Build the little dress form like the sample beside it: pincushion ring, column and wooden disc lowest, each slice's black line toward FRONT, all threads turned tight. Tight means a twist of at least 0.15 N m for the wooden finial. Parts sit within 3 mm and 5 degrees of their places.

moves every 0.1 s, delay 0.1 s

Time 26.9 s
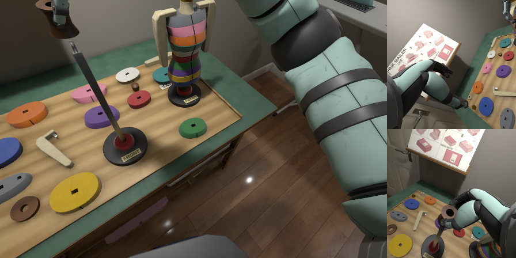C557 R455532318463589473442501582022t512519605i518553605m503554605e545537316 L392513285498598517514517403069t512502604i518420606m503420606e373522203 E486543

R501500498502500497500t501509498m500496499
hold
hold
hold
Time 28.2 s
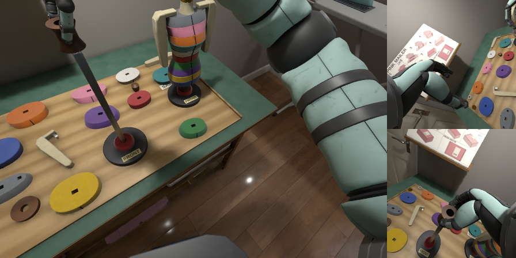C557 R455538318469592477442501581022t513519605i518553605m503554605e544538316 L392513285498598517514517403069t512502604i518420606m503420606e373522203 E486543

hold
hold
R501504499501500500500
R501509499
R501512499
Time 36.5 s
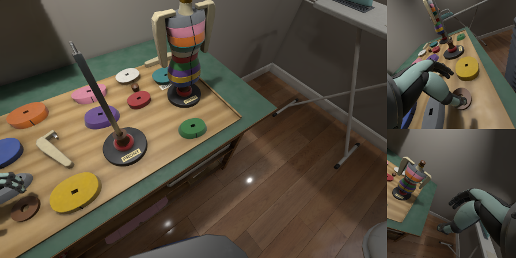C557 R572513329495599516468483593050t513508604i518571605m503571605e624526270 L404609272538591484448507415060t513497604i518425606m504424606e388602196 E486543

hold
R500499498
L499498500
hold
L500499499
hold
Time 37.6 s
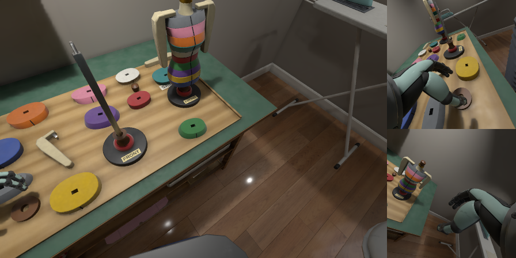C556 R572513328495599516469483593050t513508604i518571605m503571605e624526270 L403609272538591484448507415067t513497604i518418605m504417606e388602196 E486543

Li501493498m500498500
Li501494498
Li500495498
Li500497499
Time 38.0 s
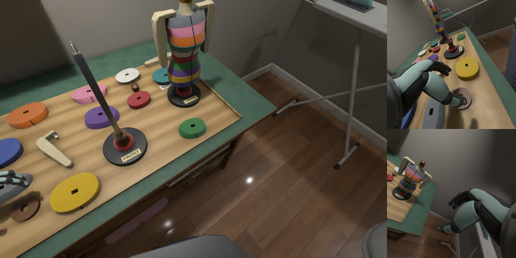C556 R572513328495599516468483593050t513508604i518571605m503571605e624526270 L403609272538591484448507415073t513497604i519410603m504413605e388602196 E486543

hold
hold
L501508499i500496499
L501519499
L500525499501501500500i500496499
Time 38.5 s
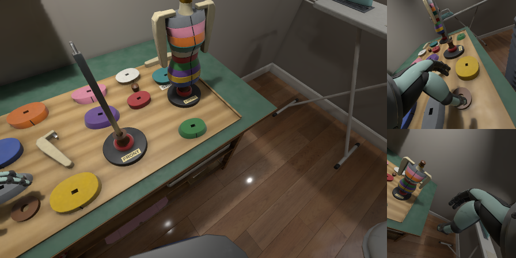C556 R572513328495599516469483593050t513508604i518571605m503571605e624526270 L404610272538591484448507415075t513497604i519406601m504413605e388602196 E486543

L500526499i500495498
L500522499e514513502
L500515499e511510503
L500507499
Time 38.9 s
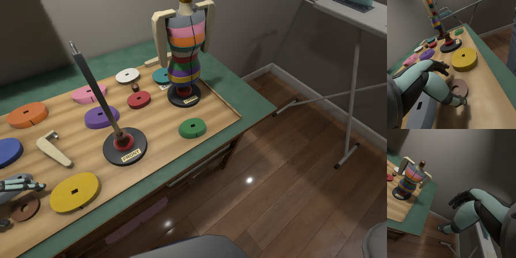C557 R572513328495599516468483593050t513508604i518571605m503571605e624526270 L404622272538591484447508416078t513497604i519399599m504413605e395608196 E486543

hold
hold
hold
Lm500512500
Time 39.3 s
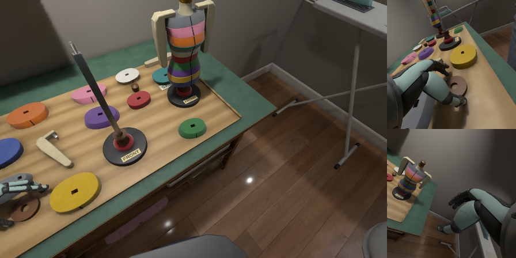C556 R571513328495599516469483593050t513508604i518571605m503571605e624526270 L403623272538591484447507415078t513497604i519399599m504413605e396609196 E486543

Lm500519500
Lm499514502
Lm499517498
Lm499518496
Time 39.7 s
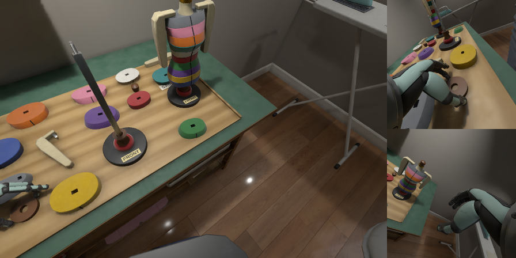C556 R571513328495599516469483593050t513508604i518571605m503571605e624526270 L403623272538591484447507416071t513497604i519399599m503428606e396609196 E486543

Lm499517496
L500500499t499497500m500511497
Lt498495500m501508498
hold
Lt497494501
Lm500507499
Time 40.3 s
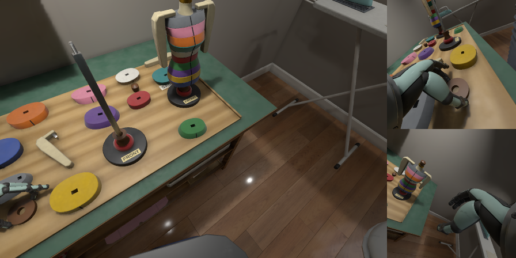C556 R572513328495599516469483593050t513508604i518571605m503571605e624526270 L403624272538591484447507415070t514500604i519399599m502437604e396609196 E486543

Lm500506499
L500498499
L500489499
L500477499m500507498
R500499498 L500465500500499500500m500510497e482483502
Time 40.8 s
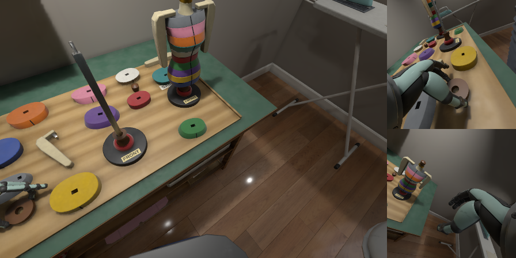C557 R572513328495599516468483593050t513508604i518571605m503571605e624526270 L404622272538591484447507416071t513501604i519399599m502437605e395608196 E486543

L502456501t500493501m501512496e478479505
L506449504500498500500m501513496e475475508
L509445507500497499500m501511496e474472512
L513445511500496499500t499490501m501509497e475470518
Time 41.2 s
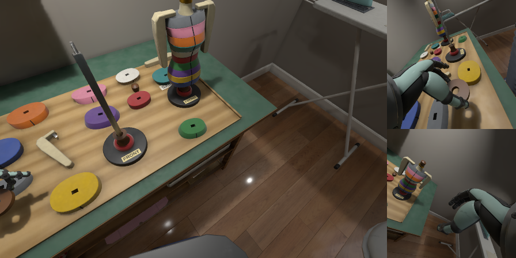C556 R571513328495599516468483593050t513508604i518571605m503571605e624526270 L405604273537591485449507414071t513503604i519399599m501440604e385599198 E486543

L517447515500495499500e478470525
L521449519500495499500e480469529
L523451521500495499500e482466532
L525452521501495500500e485465534
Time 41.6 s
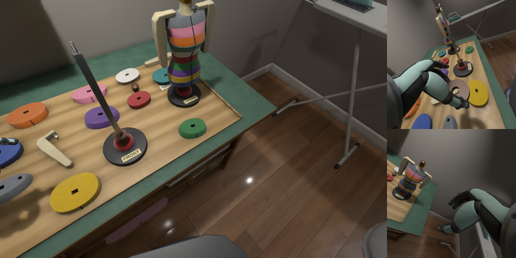C556 R571513328495599516469483593050t513508604i518571605m503571605e624526270 L413578281539591487455506411071t514503604i519399599m501440604e375585207 E486543

L526453522501495499500e489463536
L527454524501495499500e492462537
L527455524501495499500e497461539
L528455524501494499500e501462539
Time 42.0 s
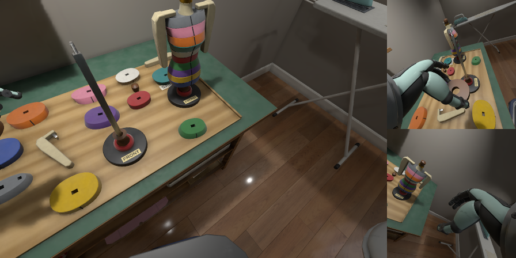C557 R571513328495599516469483593050t513508604i518571605m503571605e624526270 L425558292539591490462506408071t514503604i519399599m501440604e370568223 E486543

L528455525501494499500e506462541
L529456525501495499500e512466545
L530457525501494499500e516468544
L531457526501494499500e521468544
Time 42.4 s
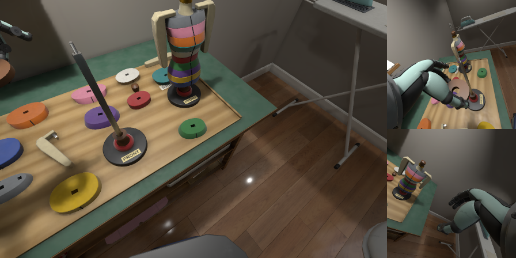C557 R571513328495599516469483593050t513508604i518571605m503571605e624526270 L437540303540591493469506405071t514503604i519399599m501440604e372551240 E486543

L532460526501494500500e525469542
L534471526501493500500e526476538
L532485525501492499500
L522506518501494499500
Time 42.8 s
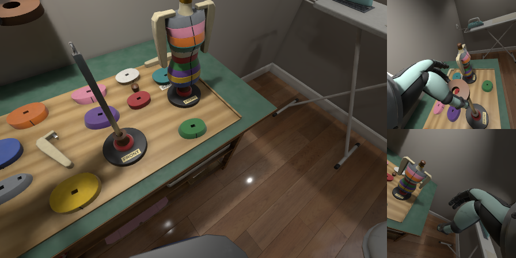C557 R571513328495599516469483593050t513508604i518571605m503571605e624526270 L451526314541591497479506402071t514503604i519399599m501440604e382537258 E486543

L510522508501496500500
L503524502
L500517499
L500508499
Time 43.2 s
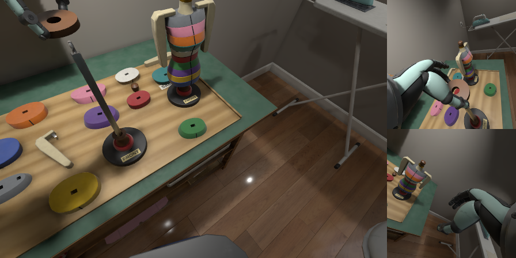C557 R571513328495599516469483593050t513508604i518571605m503571605e624526269 L456533318541591499484507401071t514503604i519399599m501440604e385539262 E486543

L500502499
hold
hold
hold
hold
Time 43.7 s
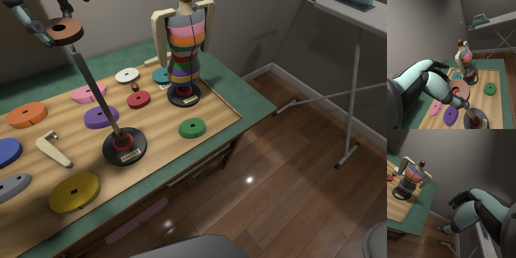C557 R571513328495599516469483593050t513508604i518571605m503571605e624526269 L456535318541591499484507401071t514503604i519399599m501440604e384541261 E486543

L499498498
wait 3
L499501502499500499500
L500505505497500499500
L500508503498500499500
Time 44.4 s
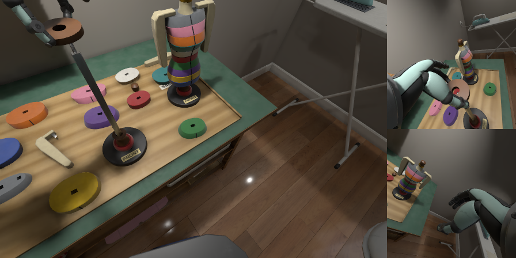C557 R571513328495599516469483593050t513508604i518571605m503571605e624526269 L455535319542591499484506401071t514503604i519399599m501440604e384541262 E486543

L499509500
L499508498
L499507498
hold
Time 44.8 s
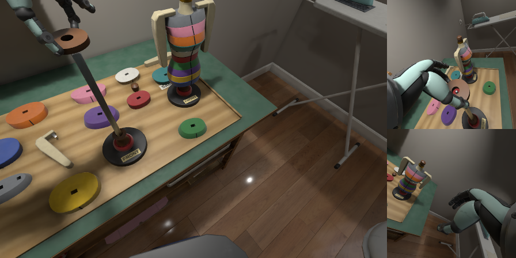C557 R571513328495599516469483593050t513508604i518571605m503571605e624526269 L456540320542591497484504401071t514503604i519399599m501440604e384544261 E486543

L500500499
hold
hold
L500503498e502507502
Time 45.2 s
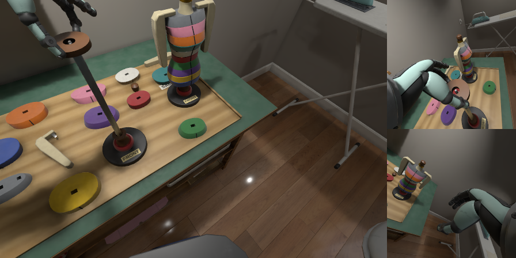C557 R571513328495599516469483593050t513508604i518571605m503571605e624526269 L456541320542591497484504401071t514503604i519399599m501440604e384545261 E486543

L500508498
L500511499499500500500
L499513499
L499518499
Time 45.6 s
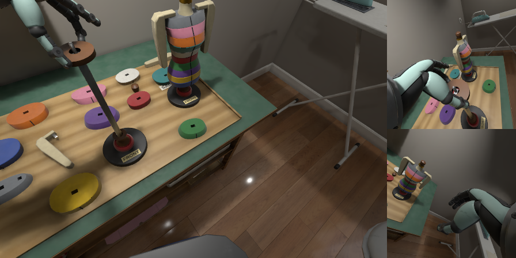C557 R571513328495599516469483593050t513508604i518571605m503571605e624527270 L456546320542591496484504401071t514503604i519399599m501440604e384548262 E486543

L500524499
L500534498
L499543498e499535492
L499548499e501540491
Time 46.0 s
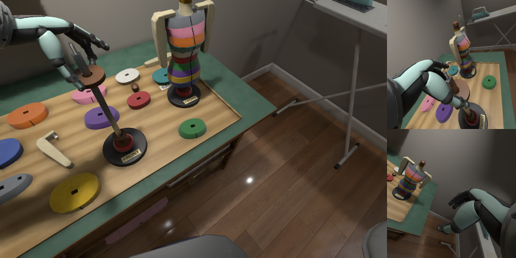C557 R571513328495599516469483593050t513508604i518571605m503571605e624527270 L456559320542591496484503401071t514503604i519399599m501440604e382556259 E486543

L500550499
L500551499
L500550499
L499548499e507536485
